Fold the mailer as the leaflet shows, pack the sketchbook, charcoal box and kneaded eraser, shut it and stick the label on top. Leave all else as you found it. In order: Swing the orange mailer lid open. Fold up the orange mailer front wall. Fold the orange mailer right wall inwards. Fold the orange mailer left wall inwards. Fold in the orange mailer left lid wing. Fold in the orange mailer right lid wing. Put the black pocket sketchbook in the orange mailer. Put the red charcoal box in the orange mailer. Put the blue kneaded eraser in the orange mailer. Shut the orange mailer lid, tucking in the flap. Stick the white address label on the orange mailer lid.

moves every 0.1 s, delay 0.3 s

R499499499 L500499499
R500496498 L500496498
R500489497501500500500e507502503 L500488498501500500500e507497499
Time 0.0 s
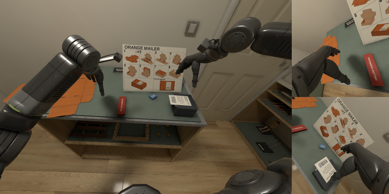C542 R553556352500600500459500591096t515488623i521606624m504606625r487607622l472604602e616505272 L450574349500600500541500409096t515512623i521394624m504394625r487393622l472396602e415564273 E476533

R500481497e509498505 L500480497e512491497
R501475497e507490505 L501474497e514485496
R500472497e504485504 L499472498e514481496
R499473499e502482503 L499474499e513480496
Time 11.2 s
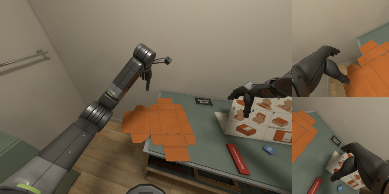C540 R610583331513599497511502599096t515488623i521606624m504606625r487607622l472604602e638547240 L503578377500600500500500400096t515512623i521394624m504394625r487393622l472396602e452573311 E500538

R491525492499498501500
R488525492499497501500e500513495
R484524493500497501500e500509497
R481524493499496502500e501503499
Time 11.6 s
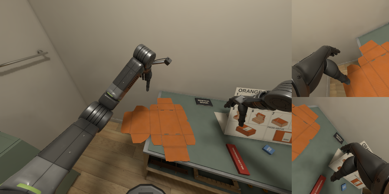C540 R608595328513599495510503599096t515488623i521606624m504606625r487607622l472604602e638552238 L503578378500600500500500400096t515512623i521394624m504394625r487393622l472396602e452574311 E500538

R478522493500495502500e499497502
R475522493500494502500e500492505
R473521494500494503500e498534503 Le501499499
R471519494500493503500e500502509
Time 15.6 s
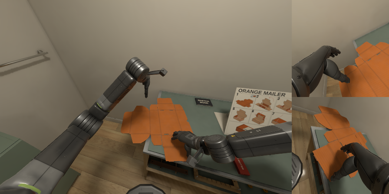C540 R548635308500600500451500587096t515488623i521606624m504606625r487607622l472604602e623540278 L502585369509599512489513401094t515508624i521399625m504399625r488398622l472399604e438585307 E500538

L495525467511512491500t500494500i500505500m500505500r500505500l501500500
L493524467511512491500i500504500m500505500r500505500l500504502
L493525466512513491500t500495500i500505500m500505500r500505500l500509504
L494524467512513491500t500495500i500505500m500505500r500505500l500513503
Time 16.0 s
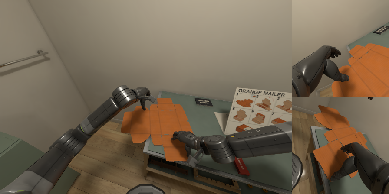C539 R548635308500600500451500587096t515488623i521606624m504606625r487607622l472604602e623540278 L501596355525593526474532409081t515501624i521406626m504405625r488405622l472403606e421601294 E500538

L497523466511512491500t500495500i500505500m500505500r500505500l501509501
L507513462509510492500t500495500i500505500m500505500r500505500
L516503457506508494500t500495500i500505500m500505500r500505500l500504500
L510506455505506495500t500495500i500505500m500505500r500505500l500506500
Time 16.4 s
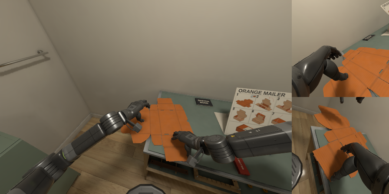C539 R548635308500600500451500587096t515488623i521606624m504606625r487607622l472604602e623540278 L500608339545582536463554424066t515493624i521413625m504412625r488412621l472414610e403614268 E500538

L498515455506506495500t500496500i500505500m500505500r500505500l500506500
L485524459506506496500t500496500i500505500m500505500r500505500l500505500
L477529465506506496500t500496500i500505500m500505500r500505500l500505500
L472534470506506495500t500496500i500505500m500505500r500505500l500505500
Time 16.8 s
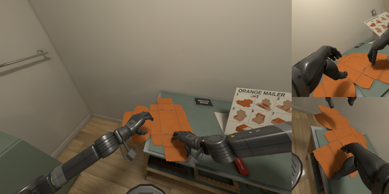C539 R548635308500600500451500587096t515488623i521606624m504606625r487607622l472604602e623540278 L504612320556574538460564435054t515488624i521419625m504418625r488418622l473421609e399619250 E500538

L471536475505506495500t500496500i500505500m500505500r500505500l500505500
R500500500 L470537479505507496500t500496500i500505500m500505500r500505500l500505500
L469538483506507496500t500496500i500505500m500505500r500505500l500505500
L468539488506506495500t500496500i500505500m500505500r500505500l500505500
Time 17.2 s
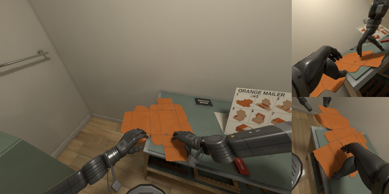C539 R548635308500600500451500587096t515488623i521606624m504606625r487607622l472604602e624540279 L494625306564566540459573445043t515483624i521426625m504425625r488425622l473427609e389612227 E500538

L469541492505506495500t500496500i500505500m500505500r500505500l500505500
L471543498505506495500t500496500i500505500m500505500r500505500l500505500e505505502
L473543505506507495500t500495500i500505500m500505500r500505500l500505500e510513510
L479542515506507496500t500495500i500505500m500505500r500505500l500505500
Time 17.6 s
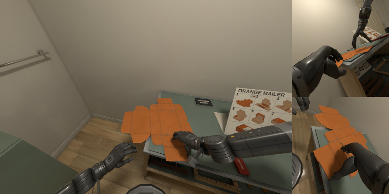C539 R548635308500600500451500587096t515488623i521606624m504606625r487607622l472604602e624540279 L481642299572558539459580455032t515478624i521432625m504431625r488431622l472433609e386608219 E500538

L488540525505506496500t500495500i500506500m500505500r500505500l500505500
L501532535505506496500t499495500i500506500m500505500r500505500l500505500
L512522542506506496500t499495500i500506500m500505500r500505500l500505500
L521511544506506496500t500495500i500506500m500505500r500505500l500505500
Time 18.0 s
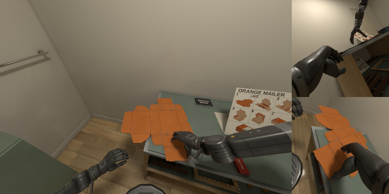C539 R548635308500600500451500587096t515488623i521606624m504606625r487607622l472604602e624540279 L471658301578550537461585466021t516473624i521438626m504437625r488437622l472439609e390613224 E500538

L528503543505506497500t500495500i500506500m500505500r500505500
L531497540505506497500t500495500m500505500r500505500
L532492539506506496500t500495500m500505500r500504500
L533489538506506496500t500495500
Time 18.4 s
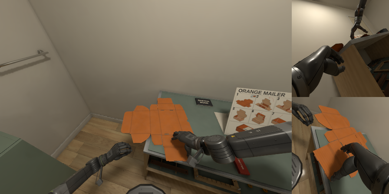C539 R548635308500600500451500587096t515488623i521606624m504606625r487607622l472604602e624540279 L476668318585541533465591477008t515467624i521445626m504443625r488443622l472445609e405624244 E500538

L532489534505505497500t500495500
L519493520503503499500t500496499i500503499m500501499
L506497507t502484494i499509496m500504498
Lt503475489i499514494m500507497
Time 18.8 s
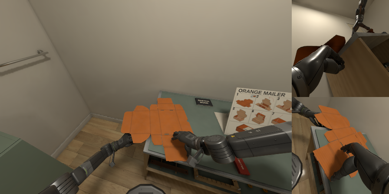C539 R548635308500600500451500587096t515488623i521606624m504606625r487607622l472604602e623540278 L490665335590533528469595488000t515462625i521449626m504449626r488448622l472447609e423625265 E500538

Lt503479491i499512495m500505498
Lt502490496i499507497m500502499
Lt500500499i499502499m500499500
L499499499t500501499
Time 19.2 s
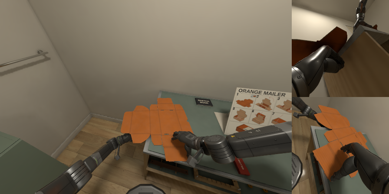C539 R548635308500600500451500587096t515488623i521606624m504606625r487607622l472604602e623540278 L495663340591531526470595492000t515456623i522449626m504451625r488449622l472447609e430623272 E500538

R500499500
L498499499
Lm500501500
hold
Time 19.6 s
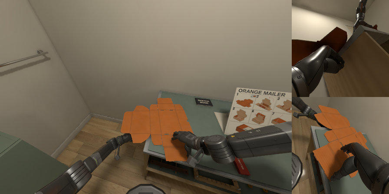C540 R548635308500600500451500587096t515488623i521606624m504606625r487607622l472604602e623540278 L495663340591531527470595492000t514458623i521449626m504450625r488449622l472447609e429623272 E500538

hold
R499508500e491496512
R499516500500499501500e482491522 L500500500t501497500
R499515500e481490522
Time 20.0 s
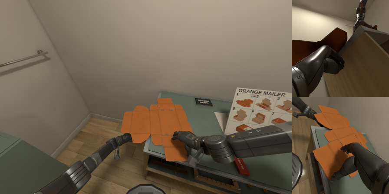C539 R549635308500600500451500587096t515488623i521606624m504606625r487607622l472604602e623540278 L495663340591531527470595492000t514459623i521449625m504451625r488449622l472447609e429623272 E500538

R500509500500500500500e485495515
R500506499e485494514
R500508499e486495514 L500498499
R500508499e490499510 L499493500
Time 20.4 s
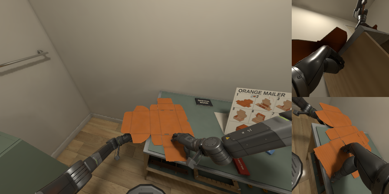C539 R548641308499600500450499587096t515488623i521606624m504606625r487607622l472604602e618538285 L495663340591531527470595492000t515459624i521449625m504451625r488449622l472447609e430623272 E500538

L499486501
L500480501500500499500
Rm501501502 L501475501t501497499i499503499
L501473501
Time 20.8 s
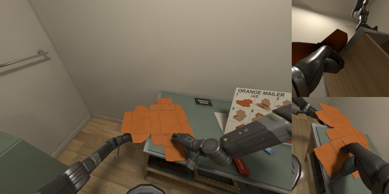C539 R548641309499600502451497587096t514487623i521606624m504606624r487607622l472604602e614535289 L495660340591531527470595492000t515459624i521449626m504451625r488449622l472447609e427623271 E500538

Rm501502502 L501472500500500499500
Rt501501501 L503472500
L505473501
L510475501i500503499
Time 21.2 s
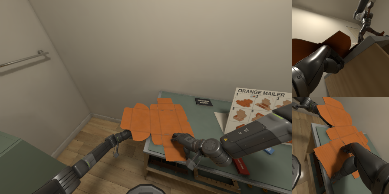C539 R548641309499600503451497587096t514487623i521606624m504606625r487607622l472604602e614535289 L495651340591530527471595492000t515459624i521449626m504451625r488449622l472447609e420623268 E500538

Rt502501501 L514477501
L517478501
Rm501503502 L518480501500500501500
L521483501499500503500
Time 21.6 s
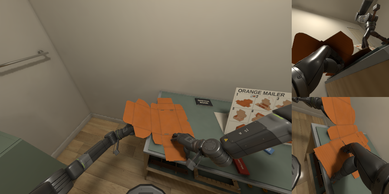C539 R548641309499600503451497587096t515487623i521606624m504605625r487607622l472604602e614535289 L500638340592530527472596492000t515459624i521449626m504452625r488449622l472447609e415622265 E500538

L524487501499500504500
Rt502501501m501504501 L526490501499500505500
L527492501498500506500
Rm502504500 L528495501497500510500
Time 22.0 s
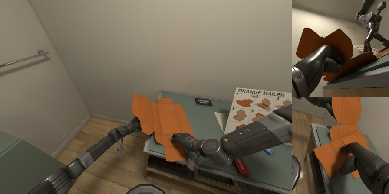C539 R548641309499600503451496587096t515488623i521606624m504605626r487607622l472604602e614535289 L507631340591532526469595491000t515459624i521449626m504451625r488449622l472447609e415621266 E500538

L530497501496500513500i500501500
Rm502504500 L530499502496500515500t501497499
L528501502495500516500
L523503502496499514500
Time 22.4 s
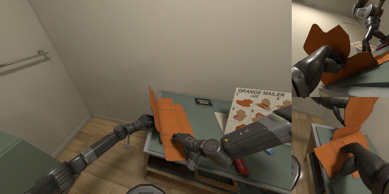C539 R549641309499600503451496587096t515487623i521606624m504606626r487607622l472604602e614536289 L520629340585546525456589487000t514460624i521450625m504451625r488449622l472447609e416618273 E500538

Rm501504500 L518504501497499511500
L515505501497500509500
L512505501498500507500
Rt501502501 L506503501499500504500
